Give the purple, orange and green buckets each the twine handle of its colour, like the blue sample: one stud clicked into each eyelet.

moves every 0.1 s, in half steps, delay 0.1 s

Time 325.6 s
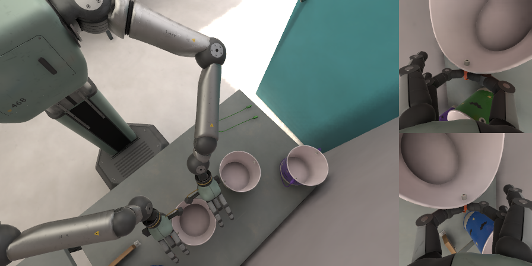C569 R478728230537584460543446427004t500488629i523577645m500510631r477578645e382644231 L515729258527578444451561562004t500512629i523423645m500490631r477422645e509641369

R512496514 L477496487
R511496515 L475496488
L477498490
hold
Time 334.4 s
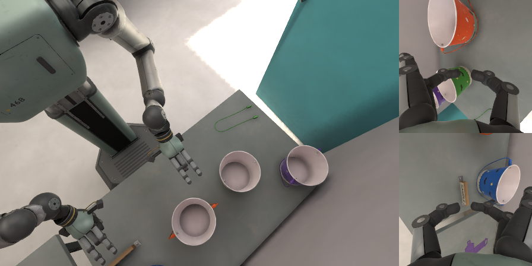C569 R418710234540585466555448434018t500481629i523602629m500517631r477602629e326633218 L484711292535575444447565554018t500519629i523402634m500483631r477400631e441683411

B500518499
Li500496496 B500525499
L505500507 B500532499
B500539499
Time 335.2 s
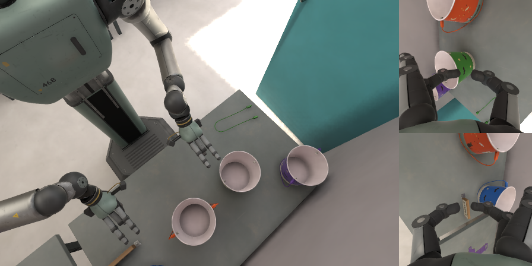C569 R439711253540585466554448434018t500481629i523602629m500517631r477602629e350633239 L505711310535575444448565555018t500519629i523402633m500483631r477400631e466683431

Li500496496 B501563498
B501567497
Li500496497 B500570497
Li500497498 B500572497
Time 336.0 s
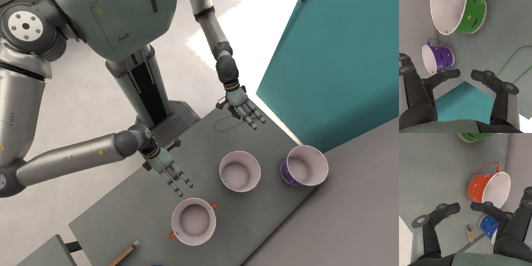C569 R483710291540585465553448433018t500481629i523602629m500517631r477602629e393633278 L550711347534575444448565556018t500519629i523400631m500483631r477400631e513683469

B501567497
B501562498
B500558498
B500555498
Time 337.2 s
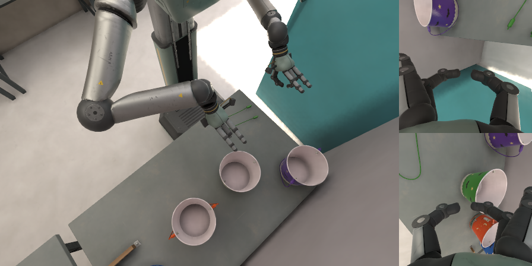C569 R526710327539585465552448433018t500481629i523602629m500517631r477602629e434633314 L594711383533575443449565556018t500519629i523399631m500483631r477400631e556683502

hold
hold
hold
hold
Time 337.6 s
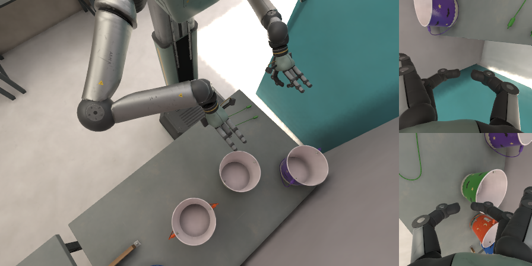C569 R526710327539585465552448432018t500481629i523602629m500517631r477602629e434633314 L594711382533575443449565556018t500519629i523399631m500483631r477400631e556683502

R500500506 L503500505
R500514518498502499500 L513508516503498497500
R500530534497502497500 L522520529507498495500
R501542551495504496500 L535532543509496492500
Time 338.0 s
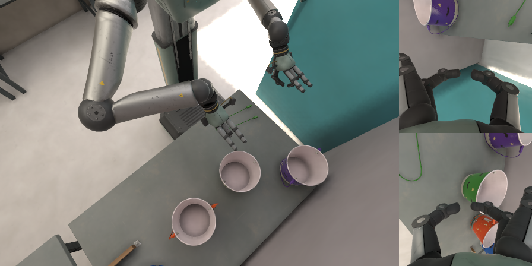C569 R526713329539585464551447432018t500481629i523602629m500517631r477602629e434636315 L596712384535576444450565557018t500519629i523399631m500483631r477400631e557682504

R505552565495506496500 L545538552511494491500
R512558576498508496500 L551540557513492488500
R518558581498508496500 L550540556515492489500
R530554586503508500500 L542534549509496492500
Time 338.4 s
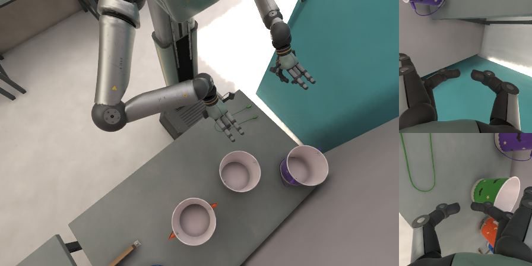C569 R528725343540583460547445431018t500481629i523602629m500517631r477602629e442647318 L606721396542577453452563561018t500519629i523399631m500483631r477400631e564677512

R541542582507508504500e537614576 L533526538504498495500
R540526571510508506500e511626604 L519514524
R537514552512506508500e495614620
R530510542512506510500e497598626
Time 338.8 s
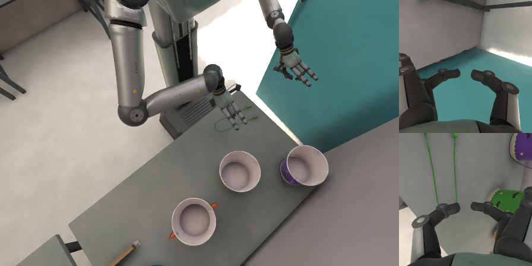C569 R537733359535586463544450426018t500481629i523602629m500517631r477602629e446672339 L612726402545578456453563562018t500519629i523399631m500483631r477400631e564675515

R532508540512506510500e512582628
R543504542517506511500e528574650
R550504546520508517500e549564671
R554508551524510521500e570540659
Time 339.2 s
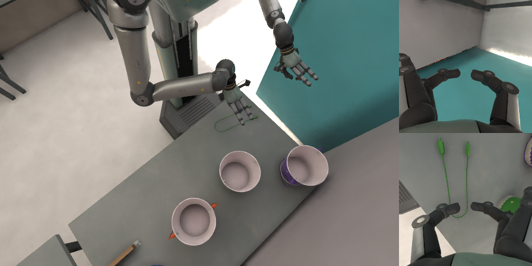C569 R545735368525593472545464418018t500481629i523602629m500517631r477602629e452689373 L612726402545578456453563562018t500519629i523399631m500483631r477400631e564675515

R564516557526508522500e595514620
R570528560526508525500
R560542546520506520500
R543552526514504512500
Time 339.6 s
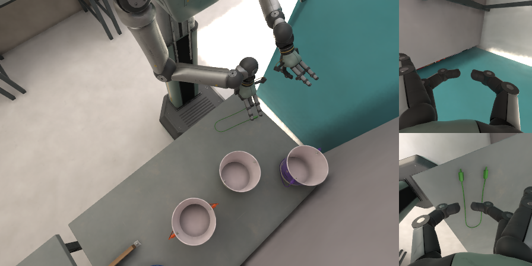C569 R558741381506599490544489411018t500481629i523602629m500517631r477602629e473689392 L612726402545578456453563562018t500519629i523399631m500483631r477400631e564675515

R522552508
R507542498
R498524496
hold
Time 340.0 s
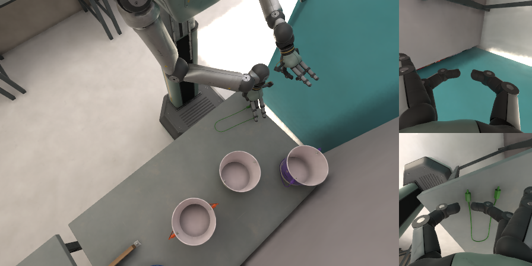C569 R563751382502600494543494410018t500481629i523602629m500517631r477602629e476688386 L612725402545578456453563562018t500519629i523399631m500483631r477400631e564675515

hold
hold
L497498500
hold
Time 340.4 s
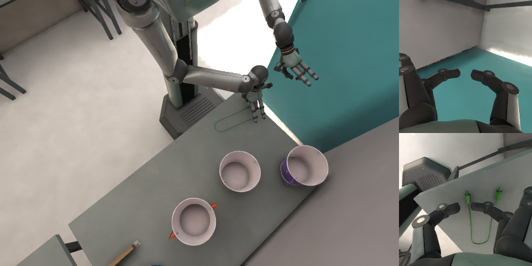C569 R563751382503600494543493410018t500481629i523602629m500517631r477602629e476688385 L612726402545578456453563562018t500519629i523399631m500483631r477400631e564675515

R498498499 L496498499
L497498497
hold
hold
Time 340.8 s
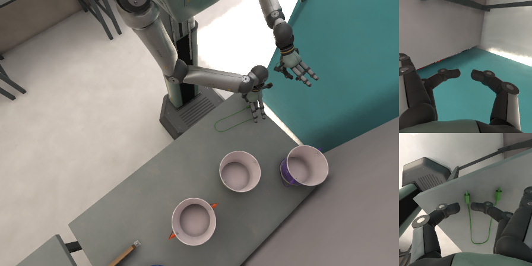C569 R563751382503600494543493410018t500481629i523602629m500517631r477602629e476688385 L612726402545578456453563562018t500519629i523399631m500483631r477400631e564675515

hold
R497500497
R498504496
R498508493502498501500
R497508495
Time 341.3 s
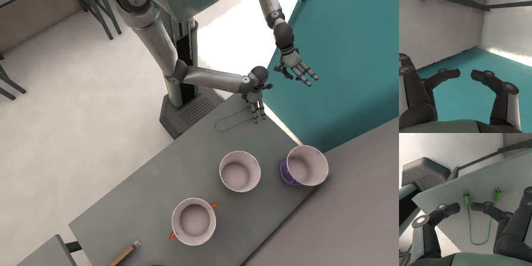C569 R563753381503600495543494410018t500481629i523602629m500517631r477602629e476687385 L612725402545578456453563562018t500519629i523399631m500483631r477400631e564675515

R498508496500498500500
R498508496
R497508497
R498508499
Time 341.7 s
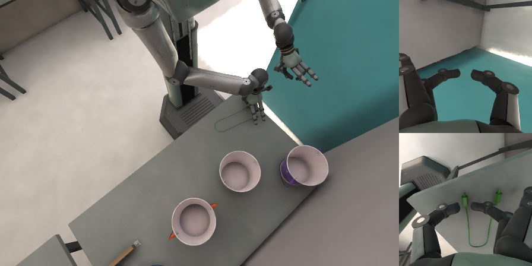C569 R563755381502600495544494411018t500481629i523602629m500517631r477602629e477687383 L612725402545578456453563562018t500519629i523399631m500483631r477400631e564675515

R498510499
R498510499
R497508500
R497506500
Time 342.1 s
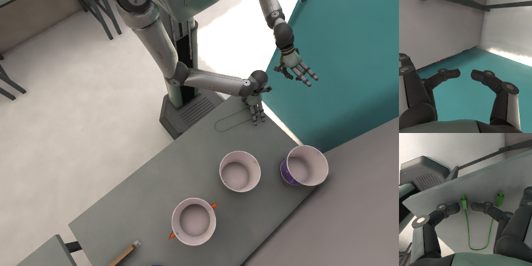C569 R563757380502600495544494411018t500481629i523602629m500517631r477602629e477687382 L612725402545578456453563562018t500519629i523399631m500483631r477400631e564675515

R497506500
R497506500
R497498500
Rt500500501
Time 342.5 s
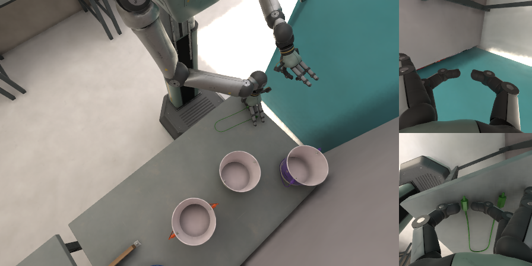C569 R563758380502600495544494411018t500481628i523602629m500517631r477602629e477687381 L612725402545578456453563562018t500519629i523399631m500483631r477400631e564675515

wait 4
Rm500499500
Rt500504500m500496500
Rt500505500m500495500
Rm500495500
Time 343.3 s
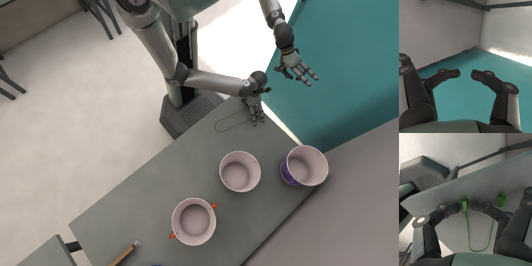C569 R563758380502600495544494411014t500483629i523602629m500515631r477602629e477687381 L612725402545578456453563562018t500519629i523399631m500483631r477400631e564675515

Rt500504500m500495500
Rt500499500m500499499
R498500499t500501498i500498501m500496497r500498502
Ri500495505m500495497r500495504
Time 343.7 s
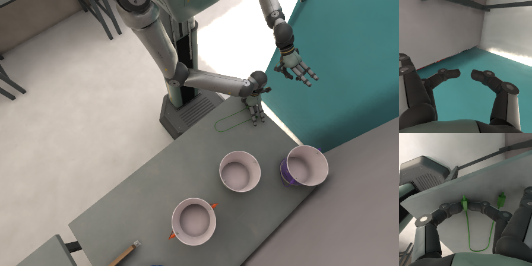C569 R563758380502600495544494411009t500485629i523602629m500512631r477602629e477687381 L612725402545578456453563562018t500519629i523399631m500483631r477400631e564675515

R497500500t500503499i500495504m500495498r500494505
R497500500t500503499i500495504r500494505
R497502500i500494504r500494504
Ri500495504r500495504
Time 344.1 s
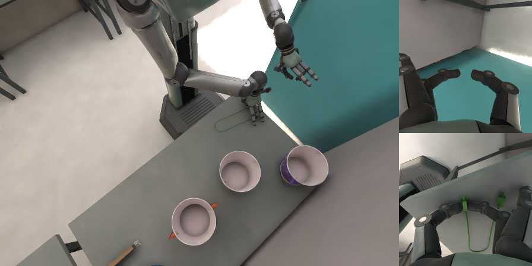C569 R563758380502600495544494411008t500486628i523596634m500511630r477596634e477687381 L612725402545578456453563562018t500519629i523399631m500483631r477400631e564675515

Ri500496503r500496503
hold
hold
Ri500499500r500499500 Le510496501
Ri500501499r500502499 Le540482505
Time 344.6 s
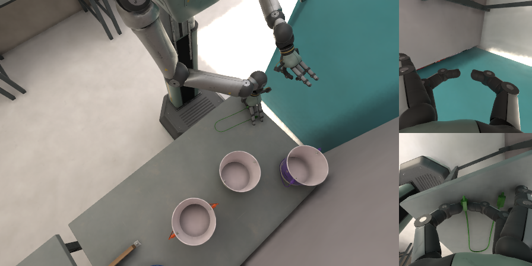C569 R563758380503600494544494411008t500486628i523593637m500511630r477592637e477687381 L612725402545578456453563562018t500519629i523399631m500483631r477400631e565675515

Ri500503498r500503498 Le568468510
Rr500503498 Le577462508
Ri500503498r500504497 L498498499e574462503
Le571460497
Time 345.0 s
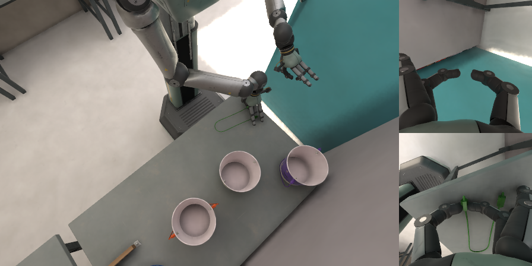C569 R563758380502600495544494411008t500486628i523595635m500511630r477594637e477687381 L612726402545578456453563562018t500519629i523399631m500483631r477400631e580667516

L496498499e568458495
Le563458491
Le557462488
Le553462487
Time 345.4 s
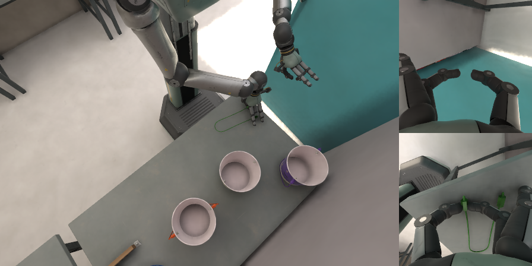C569 R563758380503600495544494411008t500486628i523596634m500511630r477598633e477687381 L612725402545578456453563562018t500519629i523399631m500483631r477400631e594658514

Le548464483
Le545464484
Le541468482
Le537470481
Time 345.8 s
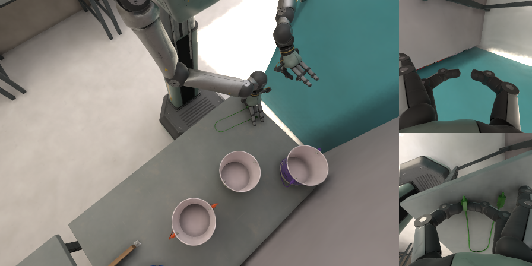C569 R563758380503600495544494411008t500486628i523596634m500511630r477598633e477687381 L612725402545578456453563562018t500519629i523399631m500483631r477400631e604651510

Le532470480
Le531470482
Le530472481
R500498500
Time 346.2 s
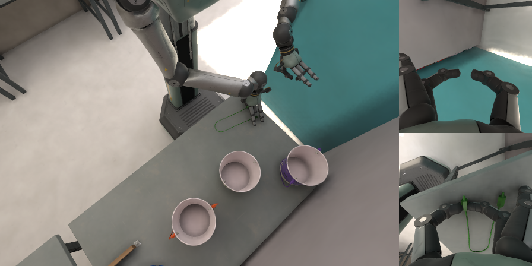C569 R563758380503600495544494411008t500486628i523596634m500511630r477598633e477687381 L612725402545578456453563562018t500519629i523399631m500483631r477400631e608647508

L497500500
R497500500
hold
hold
R496488499498500496500 L491496492
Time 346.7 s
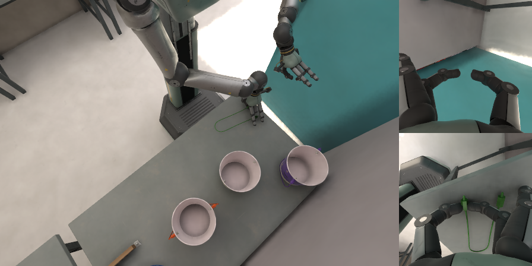C569 R563758380502600495544494411007t500486628i523596634m500511630r477598633e477687381 L612726402545578456453562562018t500519629i523399631m500483631r477400631e608647508

R494472498499500492500 L486494486
R490456494497500485500t500503499m500496499 L481492482
R485448484496500480500m500495498 L481492482
R478442476494498474500t500504498m500494497 L481494482
